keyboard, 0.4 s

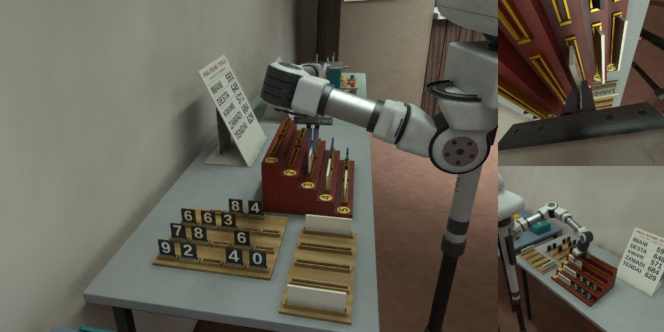R 167 499 1161, -8 94 -34, 97 0 -23, 5. Base. Camera 664, -2 43 90, 100 4 0

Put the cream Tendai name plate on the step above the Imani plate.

> f4 x5
